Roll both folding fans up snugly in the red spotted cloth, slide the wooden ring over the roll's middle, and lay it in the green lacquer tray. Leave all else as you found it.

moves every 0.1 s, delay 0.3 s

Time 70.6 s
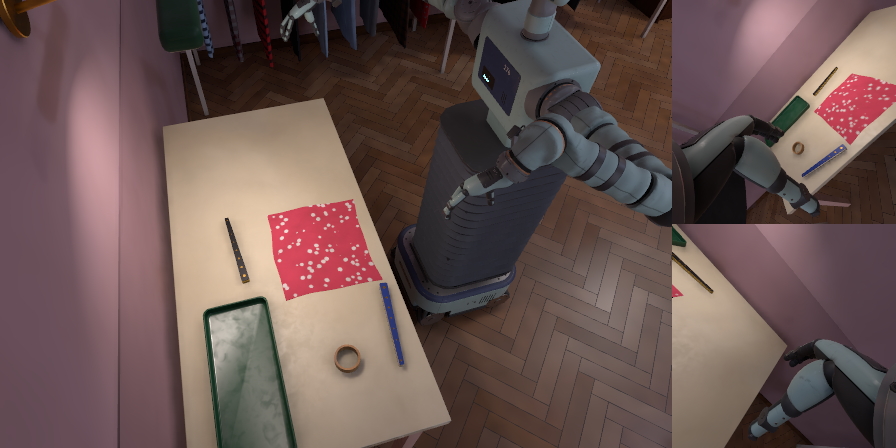C554 R473699572500600500404500472081t513490603i518589604m503590605e550674626 L569686396500600500596500528081t513510603i518411604m503410605e659668385

Le495506498
Lm500501500
R501506488t500506501i500494501m500494500 L497509498t500494501i500506501m500506500e494512497
R501518471500499500500t500511501i500489501m500488500 L491525494500501500500t500489501i500511501m500512500e495514497
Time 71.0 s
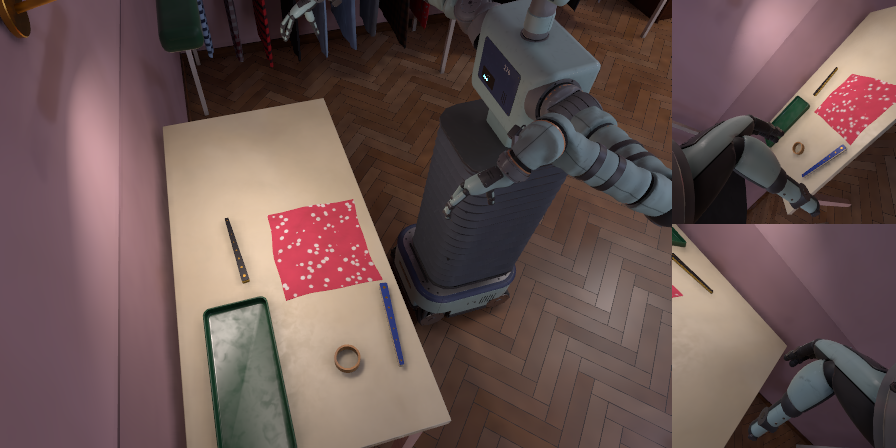C554 R474699573500600500404500472081t513490603i518589604m503590605e550674626 L570685396500600500596500528081t513510603i518411604m503410605e659669385

R501526461500498500500t500511501i500488501m500488500 L486534492500502500500t500489501i500512501m500512500e497509498
R501529458500498500500t500512500i500489500m500488500 L486536490500502500500t500488500i500511500m500512500e496506499
R501529458t500505500i500497500m500499500 L486537491500502500500t500495500i500503500m500501500e496507498
R502528458500498501500t501521499i500487500m500493500 L486536492t501479499i500513500m500507500
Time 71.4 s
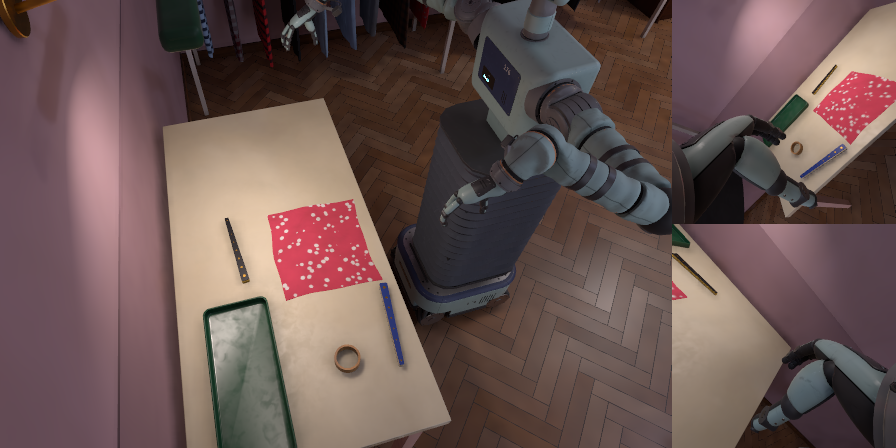C554 R474706562500600500404500471068t513499605i518579606m503580605e546679621 L566695394500600500596500526067t513501605i518421606m504421605e657674384

R502527459499498501500t500503500i500497500m500496500 L487535492499502501500t500497500i500503500m500504500
R502529459499498500500t500513499i500492499m500494499 L487537491t500487499i500508499m500506499
R502529459500498500500t500494500i500503500m500498500 L486536491500502501500t499506500i500497500m500501500
R501529459 L486536491i500498500e487527498
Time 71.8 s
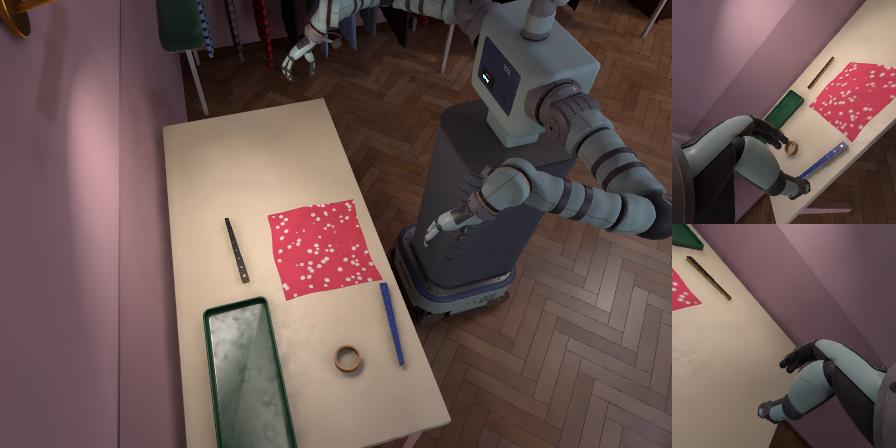C554 R474719543500600500405500469044t513514605i518568606m503572605e538687611 L559712390501600500597499523044t513486605i518432606m504428605e654676383

R501528459499498501500e490521467 L486536491500502501500e486535498
R502528459499498501500t500497500 L486536492t500503500e485535500
R502530459500498500500 L486537492500501500500e484537502
R500526459 L485534492499502500500
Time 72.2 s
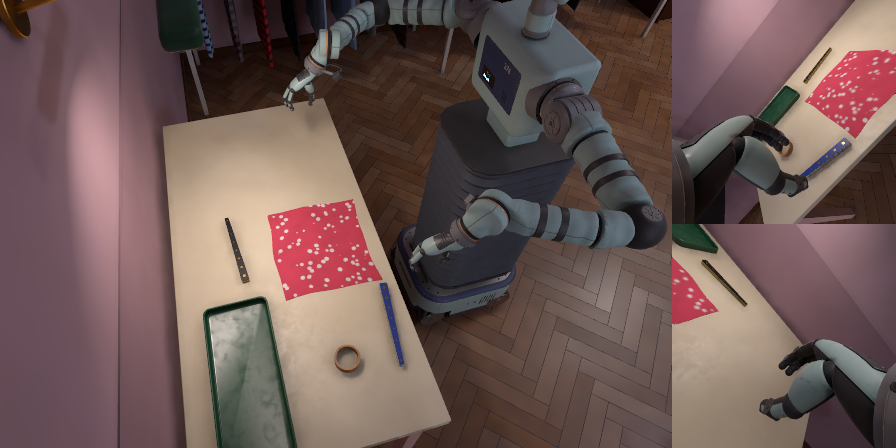C554 R474732525500600500406500466049t513509605i518571606m503570605e533696597 L552728385500600500598500521049t512491605i518430606m504429605e649686382

R501528460499498501500 L486536492499502501500
R502529460499498501500 L486536492499502501500
R502529460 L486536492
R501529460500498500500 L486536492500501500500
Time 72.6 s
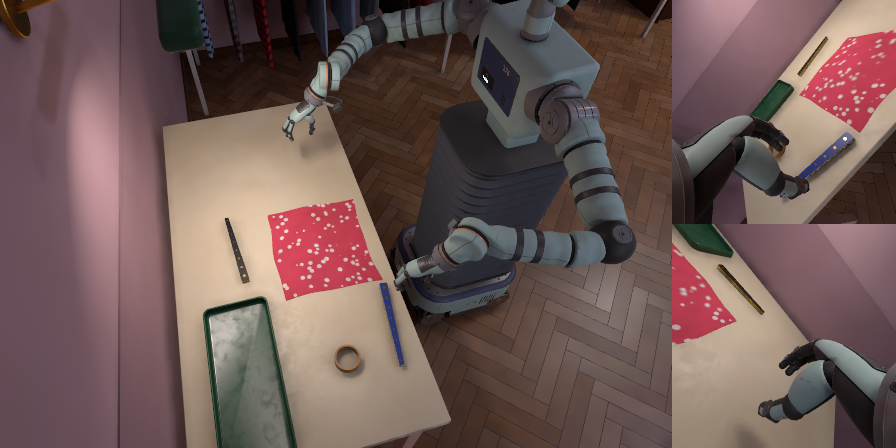C554 R474746506500600500407500464050t513508605i518571606m503570605e531704581 L546746381500600500598500518050t512492605i518430606m504429605e642701384

R501528459 L486536492500502500500
R501529460499498501500 L486536492499502501500
R501521471 L490526494
R501508489 L497510498
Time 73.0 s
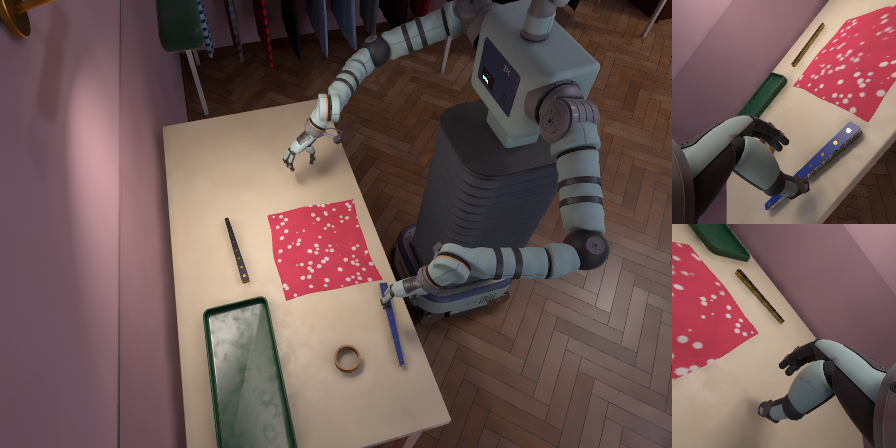C554 R475760488501600501408501461050t513508605i518571606m503570605e532709562 L539762377501600501599499515050t512492605i518430606m504429605e635712387

hold
hold
hold
hold
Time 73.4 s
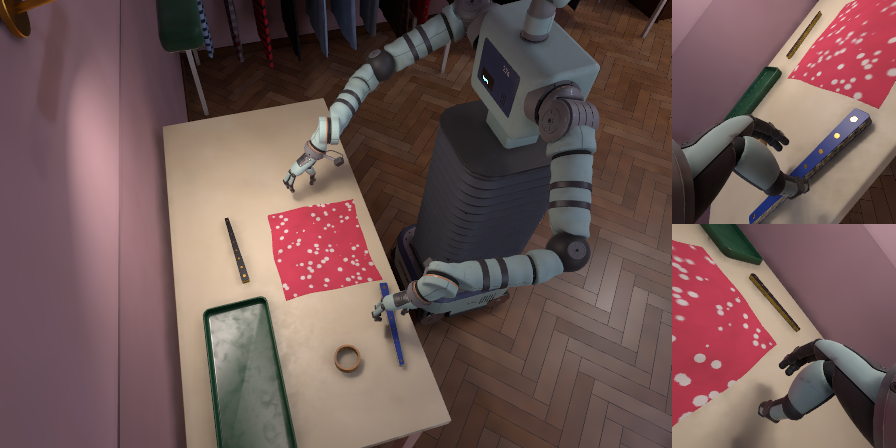C554 R475766479500600500408500460050t513508605i518571606m503570605e535711553 L536770376500600500599500514050t512492605i518430606m504429605e632716390

hold
R501497501 L501497500
L501496501
hold
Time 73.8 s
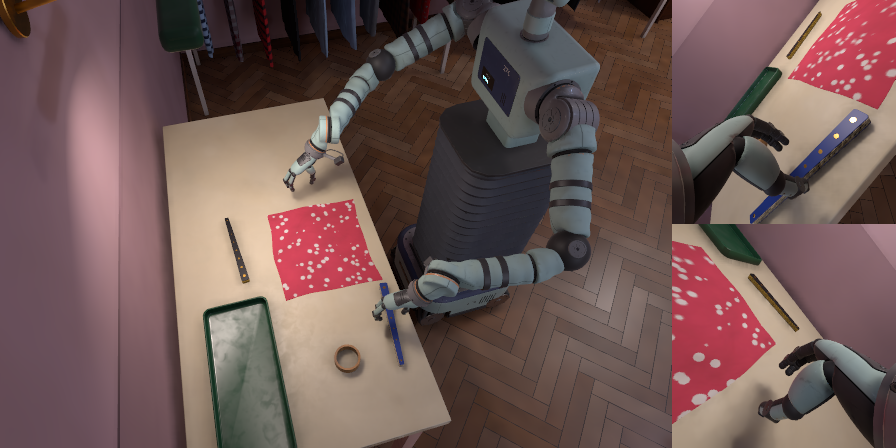C554 R475766480500600500408500460050t513508605i518571606m503570605e535711553 L536770376500600500599500515050t512492605i518430606m504429605e632716390

R501498502
hold
L500501501t500497500i500503500m500503500
L500511502t500495500i500505500m500505500
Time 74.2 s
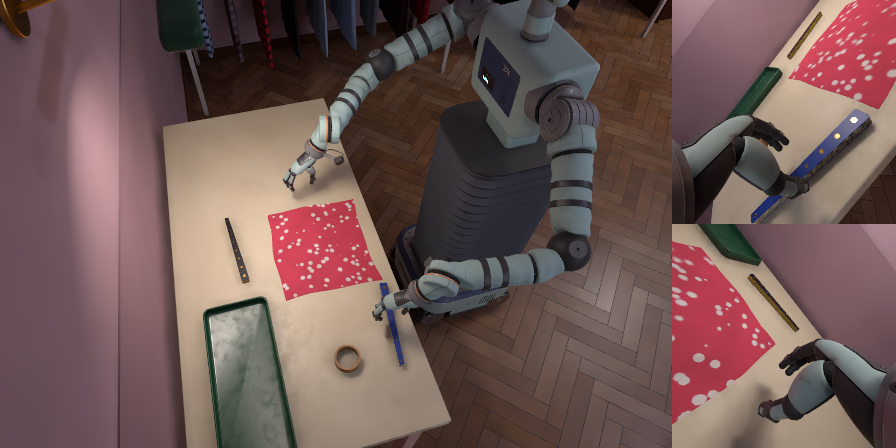C554 R475765480500600500408500460050t513508605i518571606m503570605e535710553 L536769376500600500599500515050t512492605i518430606m504429605e632716390

L500521503m500505500
L500522504t500496500i500505500m500505500
L500516502t500496500i500505500m500505500
L501508502t500496500i500506500m500505500
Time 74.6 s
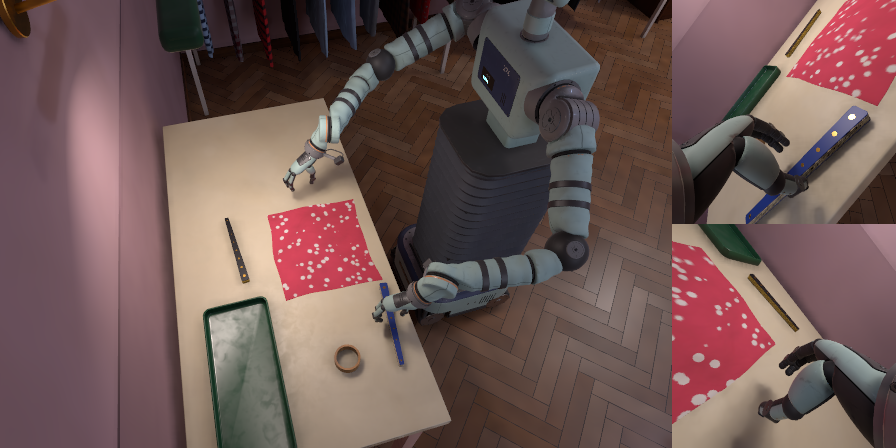C554 R475765480500600500408500460050t513508605i518571606m503570605e535710553 L536775376500600500599500515042t512488605i518434606m504433605e631719391

Lt500496500i500506500m500505500
L501500501t500495500i500506500m500505500
Lt501495500i500507500m500505500
Lt501495500i500507500m500505500
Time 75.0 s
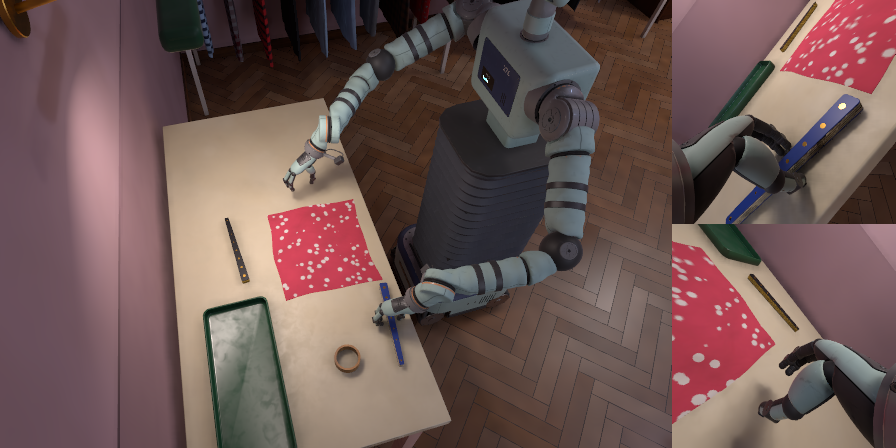C554 R475765480500600500408500460050t513508605i518571606m503570605e535710553 L536779376500600500599500515034t512485605i518439606m504439605e630721393

Lt500494500i500507500m500505500
Lt500494500i500508499m500505500
Lt500494500i500509499m500505500
Lt500494500m500505500
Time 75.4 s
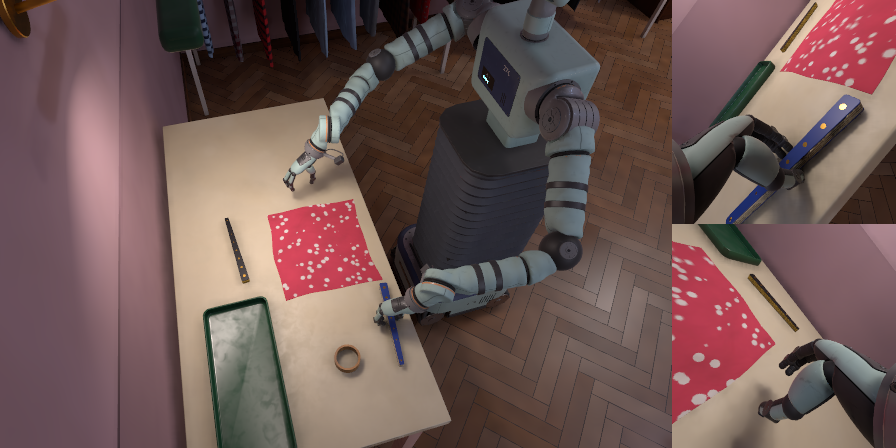C554 R475765480500600500408500460050t513508605i518571606m503570605e535710553 L536779376499600500599501515023t513480605i518444606m504445605e630721393

Lt500498499i500502499m500501499
Lt501492498i499506498m500502499
Lt501485495i499510496m500504498
L501496501t502481494i499513496m500505498
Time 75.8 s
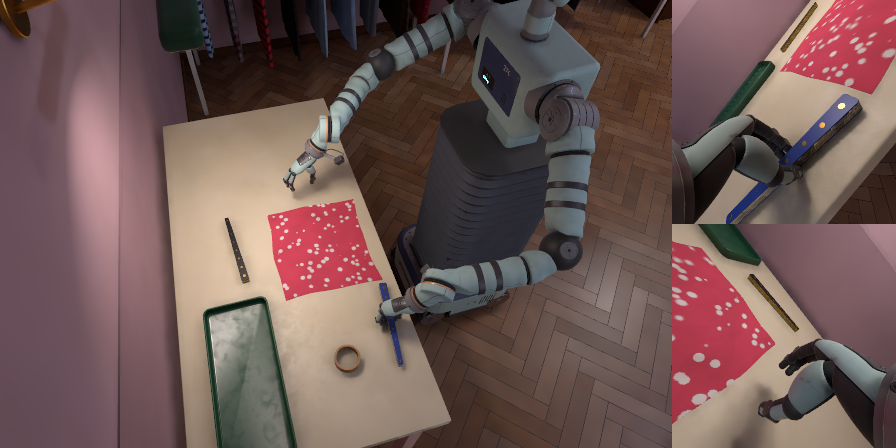C554 R475765480500600500408500460050t513508605i518571606m503570605e535710553 L536779376500600500599500515015t513477605i518449606m504449605e630721392

L501479502
L501462506t502482494i499513495m500506498
L504459519
L507466533
L509477544500498500500e508499500
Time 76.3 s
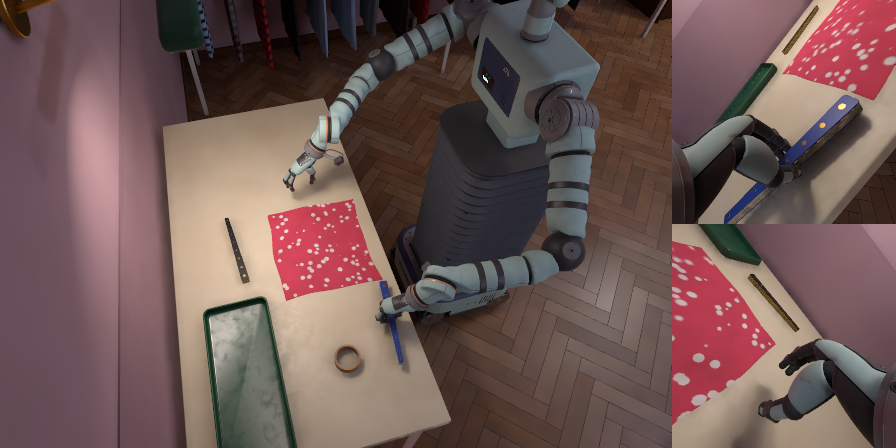C554 R474765480500600500408500460050t513508605i518571606m503570605e535710553 L536771377500600500599500515013t513475604i517450606m503449605e631717390

L509485550500495500500e505507504
L509488552501494500500e501510505
L510489552501495500500
L510489552501495499500
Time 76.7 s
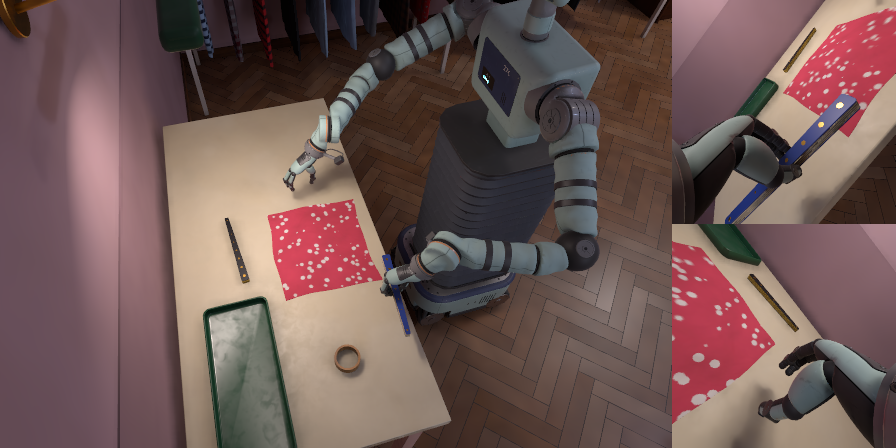C554 R475765480500600500408500460050t513508605i518571606m503570605e535710553 L539761394500600499598501518013t513475604i517450606m503450605e636716389

L509490547500495499500
L505493529500497500500
hold
hold
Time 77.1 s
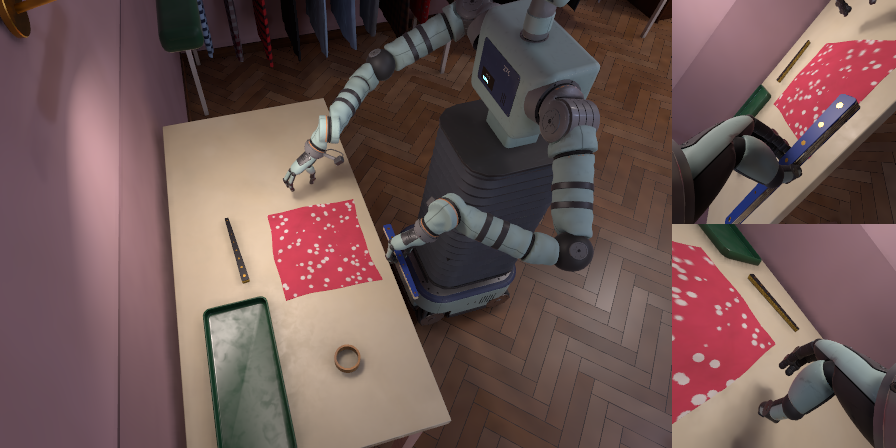C554 R475765480500600500408500460050t513508605i518571606m503570605e535710553 L543757416500600499596500526013t513475604i517450606m503450605e634721392

hold
hold
L501498502
L501498503
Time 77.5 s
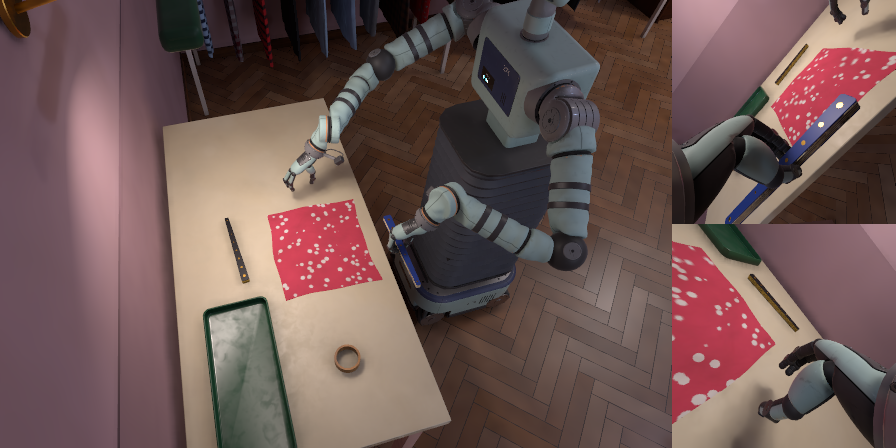C554 R475765480500600500408500460050t513508605i518571606m503570605e535710553 L543757418500600500596500527013t513475604i517450606m503450605e633722393

L501499503t501482494
hold
hold
hold
